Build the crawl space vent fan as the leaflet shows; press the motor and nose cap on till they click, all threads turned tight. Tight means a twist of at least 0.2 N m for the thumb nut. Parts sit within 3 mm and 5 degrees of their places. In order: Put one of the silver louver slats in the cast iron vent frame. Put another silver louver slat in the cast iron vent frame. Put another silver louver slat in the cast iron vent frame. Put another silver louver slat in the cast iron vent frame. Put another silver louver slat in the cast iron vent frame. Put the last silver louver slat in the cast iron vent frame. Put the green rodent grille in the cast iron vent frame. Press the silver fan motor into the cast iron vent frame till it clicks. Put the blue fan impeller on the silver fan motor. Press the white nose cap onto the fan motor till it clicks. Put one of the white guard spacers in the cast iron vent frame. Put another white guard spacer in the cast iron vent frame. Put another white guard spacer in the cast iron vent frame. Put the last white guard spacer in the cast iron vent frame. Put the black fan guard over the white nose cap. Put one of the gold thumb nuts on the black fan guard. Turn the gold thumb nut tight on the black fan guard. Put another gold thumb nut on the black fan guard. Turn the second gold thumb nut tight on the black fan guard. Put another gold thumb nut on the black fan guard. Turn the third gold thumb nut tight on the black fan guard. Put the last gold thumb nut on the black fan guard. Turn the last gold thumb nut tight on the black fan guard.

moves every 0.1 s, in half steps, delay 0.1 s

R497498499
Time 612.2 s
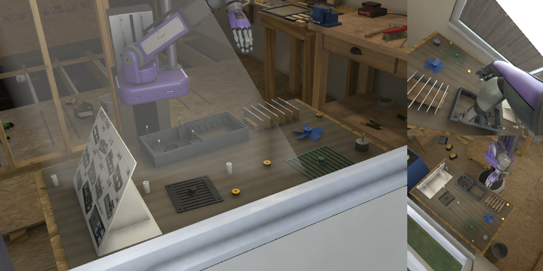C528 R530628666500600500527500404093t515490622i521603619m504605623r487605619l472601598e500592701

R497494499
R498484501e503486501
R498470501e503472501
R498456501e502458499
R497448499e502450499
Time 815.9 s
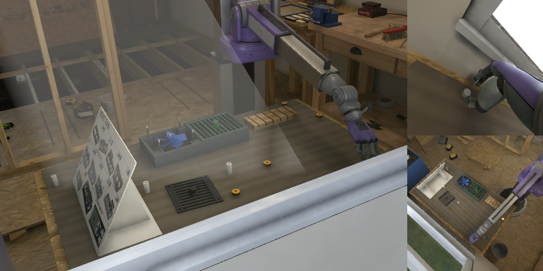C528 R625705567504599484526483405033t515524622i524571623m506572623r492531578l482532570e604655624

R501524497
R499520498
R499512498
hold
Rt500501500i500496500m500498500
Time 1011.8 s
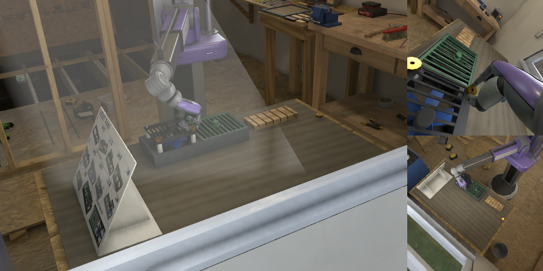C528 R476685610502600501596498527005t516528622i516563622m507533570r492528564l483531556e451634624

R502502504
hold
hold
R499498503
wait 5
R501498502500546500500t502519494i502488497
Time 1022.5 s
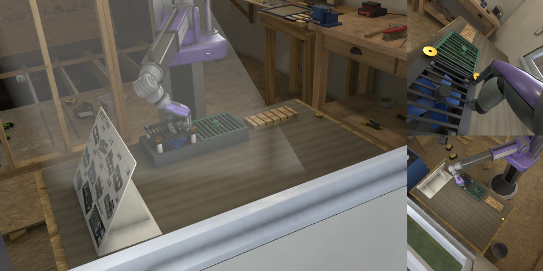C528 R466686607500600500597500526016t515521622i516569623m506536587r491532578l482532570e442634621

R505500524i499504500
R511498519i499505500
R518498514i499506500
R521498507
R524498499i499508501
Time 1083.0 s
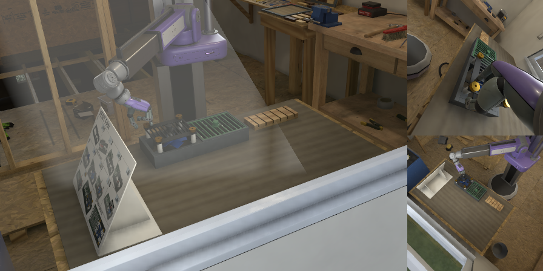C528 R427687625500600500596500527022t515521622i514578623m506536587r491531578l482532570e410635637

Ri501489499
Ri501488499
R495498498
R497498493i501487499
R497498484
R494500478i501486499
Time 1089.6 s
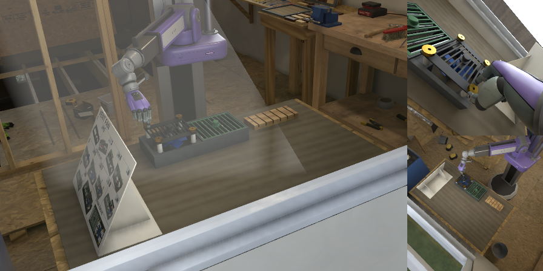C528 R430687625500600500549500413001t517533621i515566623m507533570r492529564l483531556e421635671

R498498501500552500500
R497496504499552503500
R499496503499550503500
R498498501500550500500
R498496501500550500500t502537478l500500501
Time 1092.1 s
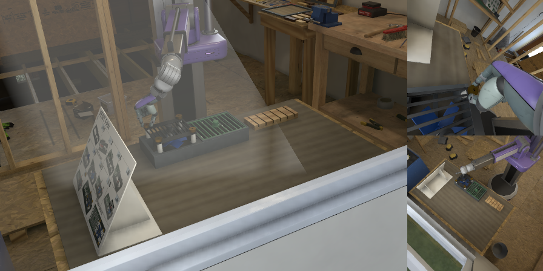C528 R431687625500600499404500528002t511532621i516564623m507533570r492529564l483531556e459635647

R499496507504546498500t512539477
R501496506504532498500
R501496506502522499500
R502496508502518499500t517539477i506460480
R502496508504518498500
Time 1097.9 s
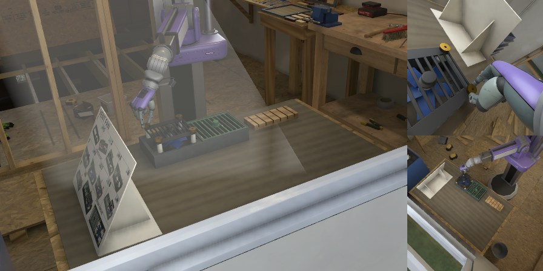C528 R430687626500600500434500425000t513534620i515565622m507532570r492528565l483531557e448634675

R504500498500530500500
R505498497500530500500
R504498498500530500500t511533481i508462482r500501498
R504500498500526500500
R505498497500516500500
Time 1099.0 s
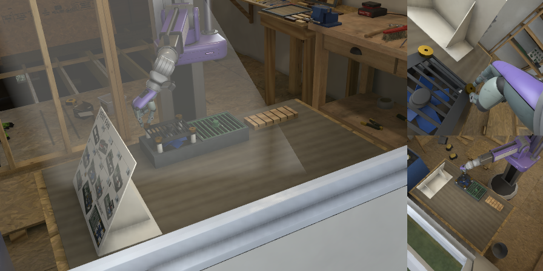C528 R430687627500600500414500449000t511534620i516563622m507532570r492529564l483531557e453634669

hold
Rt512529486i506470488
Rt505512496i502488497r500500499
Rt500499500i500501500r500500501l501500500
Rr499500500l500501500
R502500499r500500499l499500500
Rt501500500i500499500r500500499l499500500
R501498502500498500500t502498500i500501500l500499500
R503498501500484500500t503491500i500508500m500500504r500500503l501500504
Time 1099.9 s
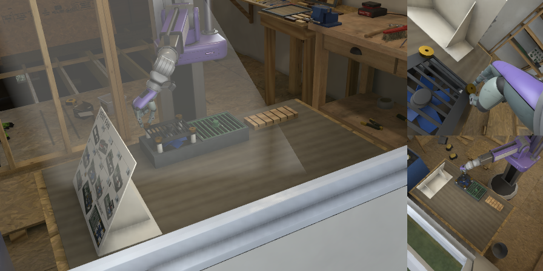C528 R430687626500600500414500449002t510532620i515566622m507532570r492529564l482531556e454634669

R504500500500464500500t505487501i500512500m500501506
R503500501499440498500t504490501i500512500m500503512r499501509l500501507
R500498504499420498500t502496502i500506501m500503508r499501506l500500507
R498498505499410498500i500500501m499503509l500501509
R495498504499410498500i500497500m499502506r500501503l500501506
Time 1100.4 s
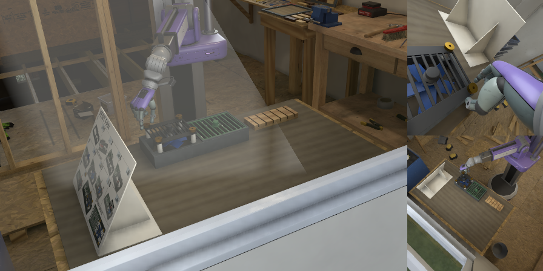C528 R431687627500600501449501414022t515520621i515579623m507535580r492529573l482531564e447634676

R494498501497408499500i499496500r500501503l500502505
R496498500497410499500t500502500i499505500m500501503r500501504l500501504
R496498500499408498500t500503500i499503500l500501503
R496496497499412498500i500499500r500501501
R498496496498428496500i500493500
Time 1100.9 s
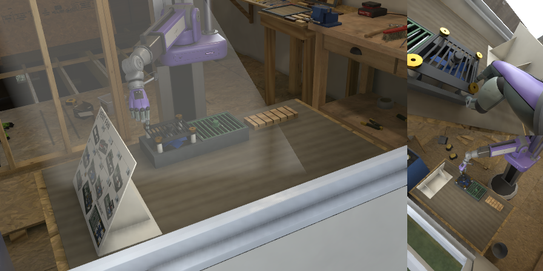C528 R430687627499600501531501405020t515523622i515580623m506536586r491531578l482532570e428634676

R498498496498450496500
R499498498499474498500i500495500
Ri500497500
hold
hold
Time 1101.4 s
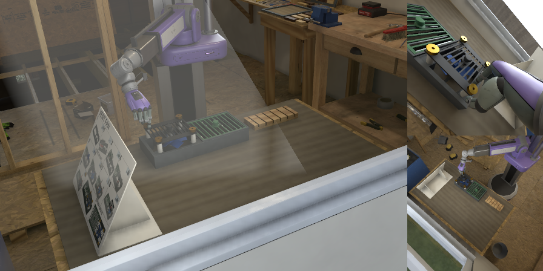C528 R430687626500600500559500419015t515524622i515572623m506536587r492532578l482532570e419635670

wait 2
R501500502t500501500i500496500
R501500502502498499500t500505500i500494500
Rt500508500i501492499
Rt500511500i500497500
Rt501503499i501494499
Rt502514494i503479495m500499497r500499497l501500498
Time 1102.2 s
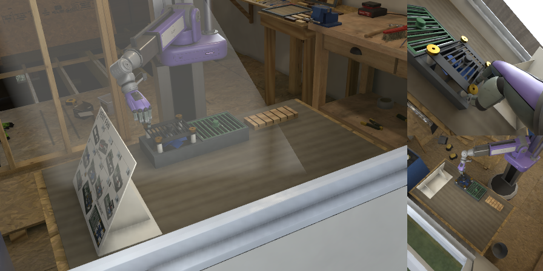C528 R430687626501600501559500419007t515530622i515568623m506536587r492532578l482532570e419635669

Rt504527486i507464488m500498496r500499496l501499496
Rt503527486i506464487m500498496r500499496l502499496
Rt503530484i507461484m500498496r500499496l502499496
Rt504533481i509458481m500498496r500499496l502500496
Rt504535480i508456479m500499496r500499496l501499496
Ri509456479m501499496r500499496l501499496
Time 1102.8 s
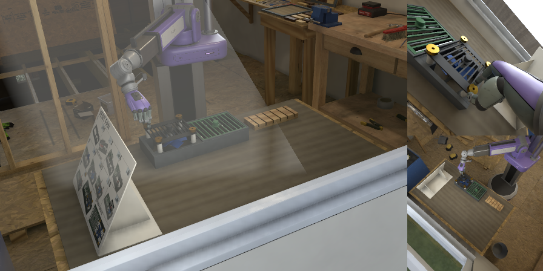C528 R430687625501600500559500419002t516533621i515566623m506534581r492530574l483531565e419635669

R500498504501502502500t504534480m501499496r500499496l500499496
R500498504501512502500m500499496r500499496
R498498505500524500500m500499496r500499496l500500498
R498496505500530500500m500499496r500499496l500501498
R500496504500530500500
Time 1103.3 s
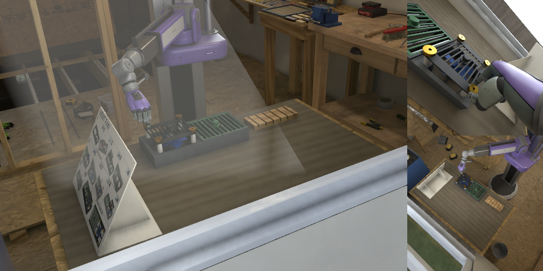C528 R430687626501600500551500414001t515534620i515567623m507533575r492529568l483530559e420635671

R499498503498530501500m500500496r500500496l500501499
R497498504499530503500
R497496504501530502500
R496496502500530500500
R496498502500530500500t512533481m500500499r500501498l501500500
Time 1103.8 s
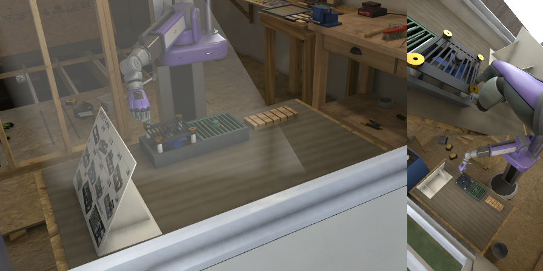C528 R431687626501600500526500404000t510534620i516566623m507532571r492528565l483531557e426635676

R495496503501530502500
R495496503501520502500t514534480
hold
Rt515534480
hold
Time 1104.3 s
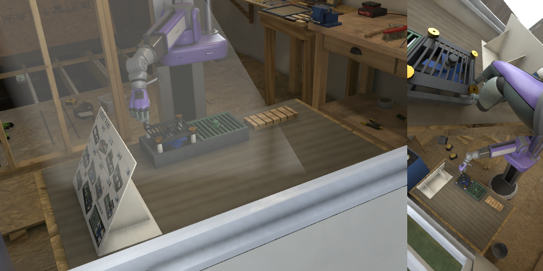C528 R431687626501600500508500400000t509534620i517566623m507532570r492529564l483531556e431635677

R499498503500500500500
hold
Rt516535479
hold
R499498503500500500500
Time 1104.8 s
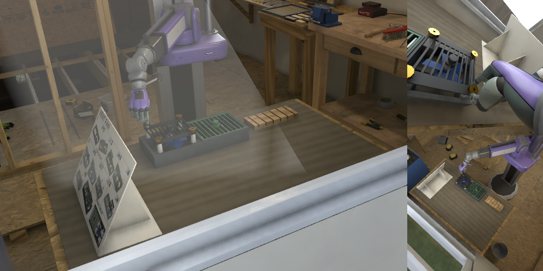C528 R431687626501600500509500400001t510533620i517565623m507532570r492529564l483531556e431635677

hold
hold
Rt517535479i508457480
Rt516535480i507458480
Rt509518493i502479494r500500499
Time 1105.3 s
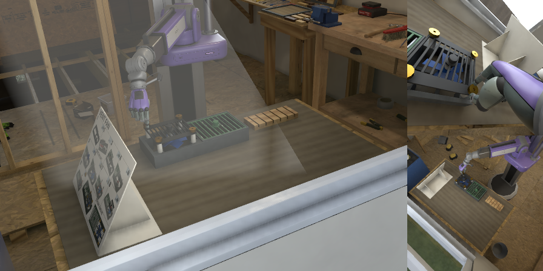C528 R431687626501600500509500400001t511533620i517566623m507532570r492529564l483531556e430635677

Rt498500500i501500500r500499500
Rr499500500
Rt498500499i500501500r500501500
Rt500500499r500501500
Rt500499500i500501500
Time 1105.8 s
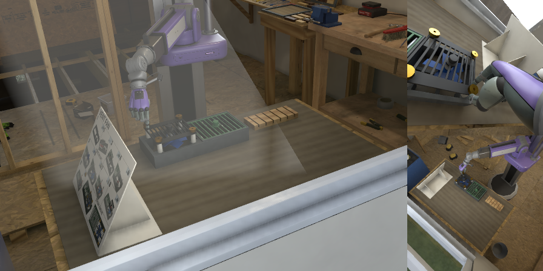C528 R431687626501600500509500400004t510531621i517569623m507532570r492529565l483531556e431635677

Rt500496500i500503500r500500499
R500498500t500495500i500503500
Rt500497500
Rt502495501i499502500m500501508r499500503l500500506
R499498503501490502500t504494501i499504500m500502509l499500505
R495498504501472502500m500502509r499501510l499501509
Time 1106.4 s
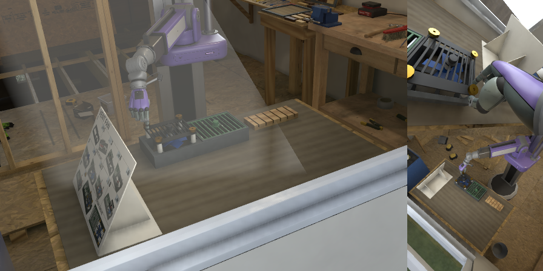C528 R431687626501600500509500400010t510526621i517572623m507532571r493529565l483531557e431635677

R494498505500450500500i499502500l500500505
R494498505499432498500i499499500m499501503r500501507l500500506
R496498502499420498500t501499501m499501503l500501505
R496498500500418500500r500501503l500501505
R497498499500418500500m500501503l500501504
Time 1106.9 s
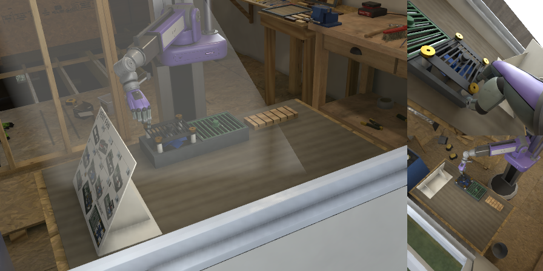C528 R430687626500600500555500417018t514521622i515574623m506535581r492530576l482531567e420635671

R497498499501418497500m500501503
R498498496501418497500m500501503
R498498496502418499500t500501500i500498500m500501504
R502500499502418499500t500502500i500496500
R502500499502418499500t501509498i501490499m500500501r500500498l500500499
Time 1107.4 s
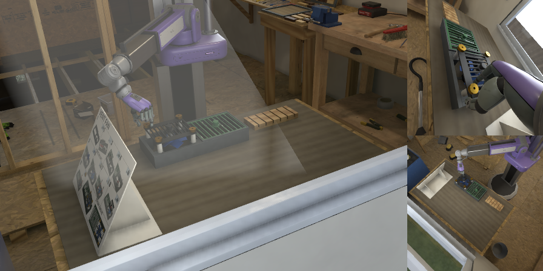C528 R429687626500600499598500478019t515521622i515574623m506536585r492531578l482532570e410635652

R502498499502430499500t500503500i500499500m500500501r499500500l500500501
R503498501503448501500t500501500
R503498501503468501500
hold
Rr500500499
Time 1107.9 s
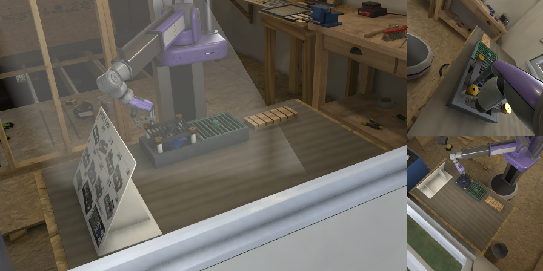C528 R430687625500600500594500533014t515525622i515571623m506536587r491531579l482532571e412635637

R499498503500500500500
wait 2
R501500502t500501500i500498500
Rt500504500i500496500
R501498502498500501500t501509498i501489499m500500498r500500498l501500499
Rt500501500i500497500m500500499r500500499l500501500
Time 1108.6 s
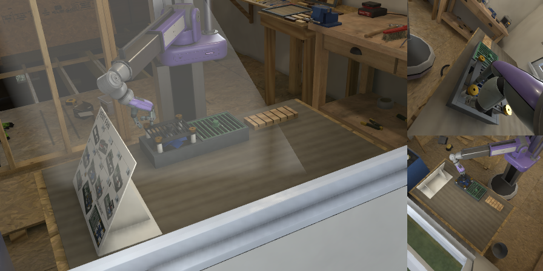C528 R430687625500600500594500534011t515526622i515568623m506536587r491531579l482532571e413635636

Rt500502500
R498498501t500508498i501489498
Rt503525490i505472491m500499497r500499496l501500497
Rt505537480i508458481m500498496l502499496
Rt505538479i506455478m500498496
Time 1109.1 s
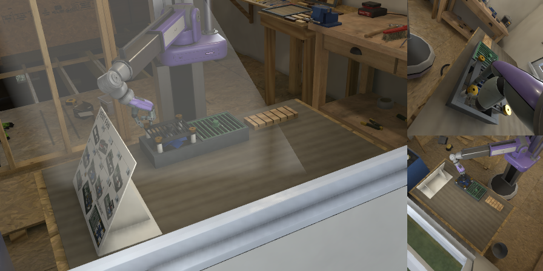C528 R430687625500600500594500534003t516531621i524563623m506536585r491531577l482532569e413635636

Rt506537479i498461480m500498496r500499496l502500496
Rt509536479i503460479m500498496r500499496l502500496
Rt511536478m500499496r500499496
Rt512536478m500499496r500499496l501499496
R500500500500500500500m501499496r500499496l500499496
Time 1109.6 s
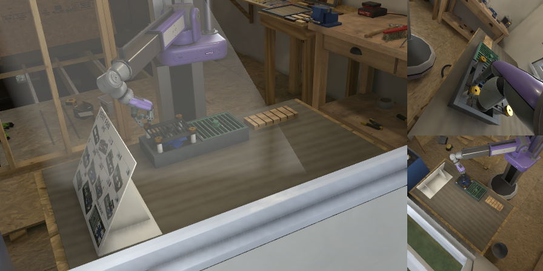C528 R429687627500600500594500535000t512533620i519562622m506533579r491530572l484531562e412635637

Rm501499496r500499496
Ri506461480m500499496r500499496l500500497
Rt511535479m500499496r500500496
R500498500500500500500
Rm500500497r500500497
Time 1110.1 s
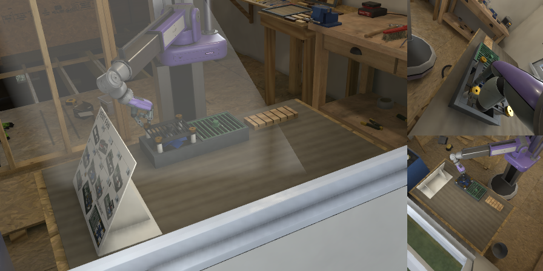C528 R429687627500600501594499535000t519538619i517560622m507531573r491528567l483531557e412635637

Rt499521488i508461477m500501498r500500497
Rt498521488i508462477
Rt498521487m500501499
Rt499520486
Rt497509493i505474487m500501504r500501501l500500502
Rt494488502i500497499m500502509r500501506l500500505
Rt492472506i497516502m500502513r500503508l500500511
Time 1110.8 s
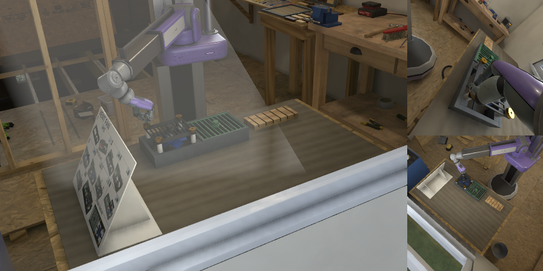C528 R430687628500600501594499535000t524551615i517556621m507533570r492528565l483531557e413636638

Rt493471506i497519502m499502511r500502510l499501512
R497500495t492471507i497518502m499502509
Ri499507500m499501504r499501504
Rt498497501i500501500m500501503l500501502
R501498502500504500500t501500500i500496500m500501501
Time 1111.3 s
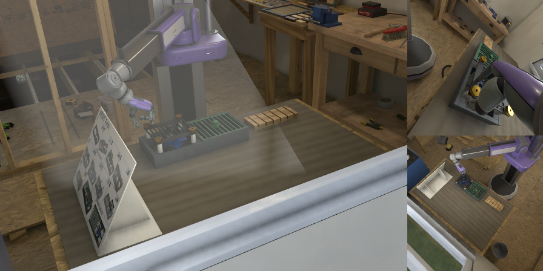C528 R429687627500600501594500535020t515520621i514575623m506536586r492531577l482531569e412635637

R501496497498522501500t502512498i502487499m500500499r500499498l501500500
R501496493498538501500t501500500i500499500m500501500r500499500l501501501
R503496496500546500500t500502501i500503500
R502498499500544500500m500500501r500500501l500501501
R501498502499528498500i500502500
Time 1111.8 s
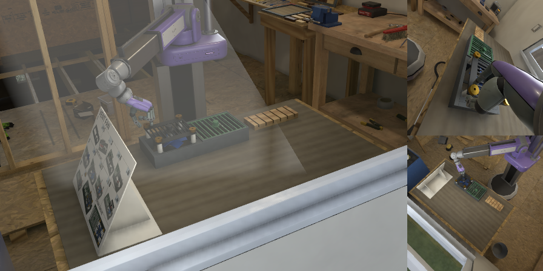C528 R430687625500600501599500512016t516523621i515571623m506537587r491531578l482532570e411635642

Rt499501500
Rr500500499
hold
hold
R501498502498498501500t500502500i500496500
R501498502499498503500t500506501i500494500
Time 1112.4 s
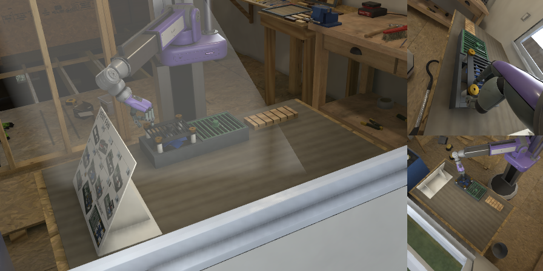C528 R430687625501600500600499499016t515524622i515573623m506536587r491531578l482532570e410635645

Rt500509500i500491499
Rt500511500
Rt501503498i501494499m500500499
Rt502514494i503481496m500499497r500499496l501499498
Rt504526487i506467489m500498496l502499496
Rt504534481i508458482m500498496r500499496
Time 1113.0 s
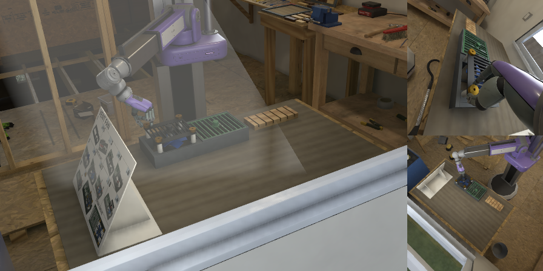C528 R430687625499600500600501500006t516531621i515567623m506536586r491531578l482532570e411635645

Rt504536480i509457480m500498496r500499496l502500496
Ri509456479m500498496r500499496l501499496
Rm500499496r500499496
Rm501499496r500499496l501499496
R500498500m501499496r500499496l501500496
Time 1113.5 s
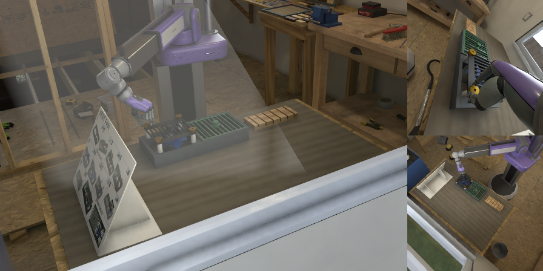C528 R430687626500600500600500500000t518534620i515565623m506533580r491529572l483531563e411635646

Rt502533481i509456478m500499496r500499496
Rm500499496r500499496l500500497
Rm500499496r500500496
Rt501529485i507462484r500500497l500500499
Rt500513495i503483496m500501500r500500499
Rt500500499i500501500m500501502r500500502l500500501
Rt500499500
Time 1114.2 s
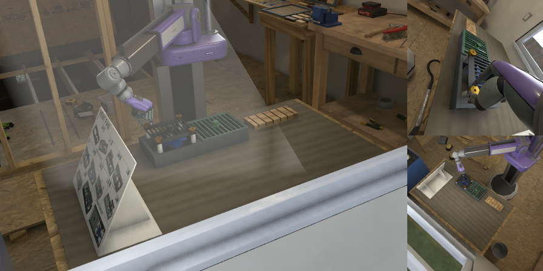C528 R430687626500600500600500500000t518533621i516565623m507532574r492528567l483530557e411635646

Ri499501500
Rt499500500i499500500
Rt500499500i500501500
Rt499494500i500504500m500500503r500501502l500500503
Rt497491501i500505500m499502507r500502506l500501507
Rt497493501i500506500m499502507l500501508
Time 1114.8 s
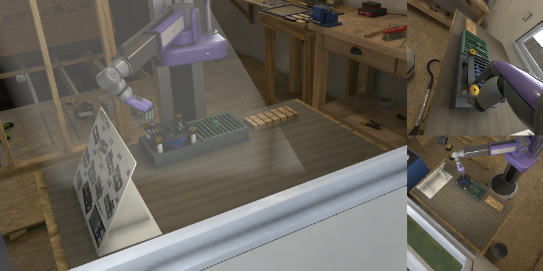C528 R430687626499600500600501500007t518529621i516570623m507533577r492529570l483530560e411635646

R499498503500498500500i500503500m499502507r500502506l500501504
R498498501500484500500t499500501i499500500l500500502
R497498499500466500500i499498500m500501503r500501503l500500502
R499498498500458500500i500497500m500501502l499501505
R502498499500456500500i500498500m500501502
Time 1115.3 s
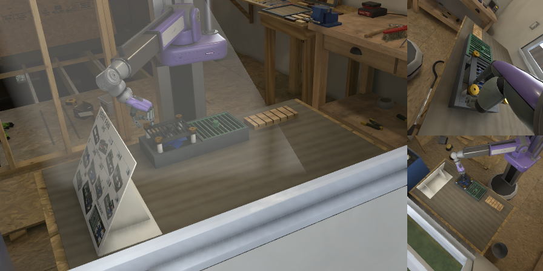C528 R430687625499600500599501517015t515524622i515573623m506535585r492531577l483531566e411635642

R503498501502468499500
Rl500501502
R499498503500498500500
hold
hold
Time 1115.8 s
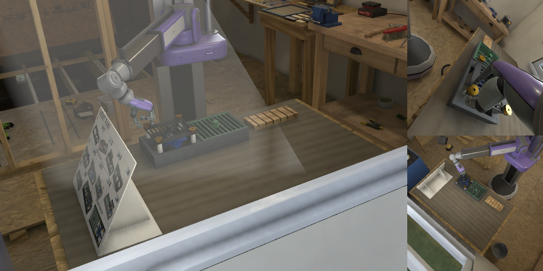C528 R430687625500600500594500535014t515524622i515571623m506536587r492531578l482532570e413635636

R500498500t500502500i500498500
Rt499505500i500494500
R500498500t500508500i501491499
Rt500510499i501494499
Rt501504498i501494499
Rt502516493i503480495m500499497r500499497l501499498
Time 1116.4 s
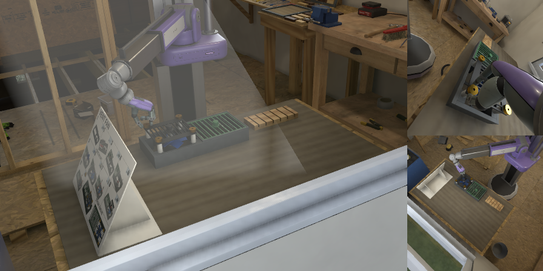C528 R430687625500600500594500534006t515530622i515567623m506536587r492531578l482533570e413635636

Rt504530485i506464487m500498496r500499496l501499496
Rt505537478i508455479m500498496l502499496
Rt505536479m500498496r500499496l502499496
Rt505537479m501498496r500499496l502500496
Rt505536479m501499496r500499496l501499496
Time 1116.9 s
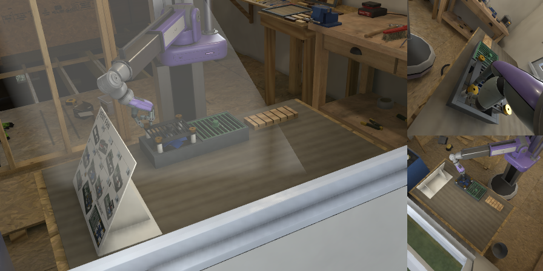C528 R430687625500600500594500534002t516533621i516566623m506534582r492530574l483531565e413635636

Ri508456479m500499496r500499496l501499496
R499498503500502500500m500499496r500499496l500499496
R499498503500514500500m500499496r500499496
R499498503500524500500m500499496r500499496l500500498
R499498503500528500500m500499496r500499496l500501498
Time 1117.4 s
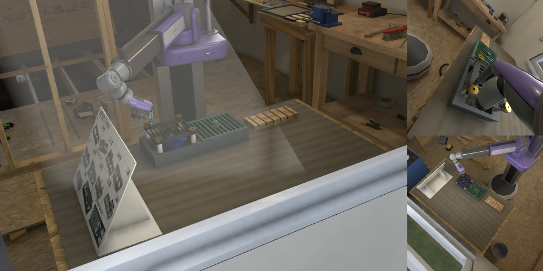C528 R430687625500600500596500528001t514533621i516566623m507532576r492529569l483530559e412635637

R498498501498530501500
R498498501498530501500m500500497r500500497l500501499
R498498501500530500500
R499498498500530500500t511535480m500501498r500501498
R499496498498530501500
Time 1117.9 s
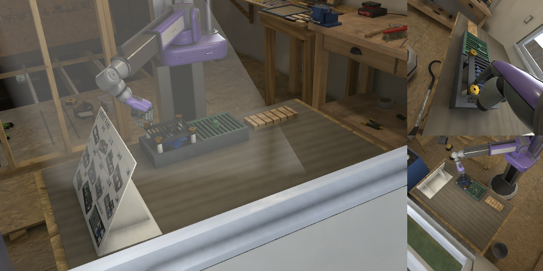C528 R430687626500600501600500501000t509534620i517566623m507532572r492528565l483531557e410635644

R499496498498530501500
R499498498498530501500t515535479m500500499r499500498l501500500
R497498499498520501500
hold
Rt518536479i507457479
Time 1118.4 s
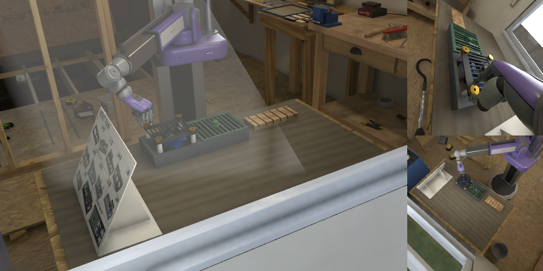C528 R430687626500600501598500480000t507534620i518565623m507532570r492528564l483531557e410635651

hold
hold
R496498497498510501500t519536478
R496498497498518501500
R496498497500516500500
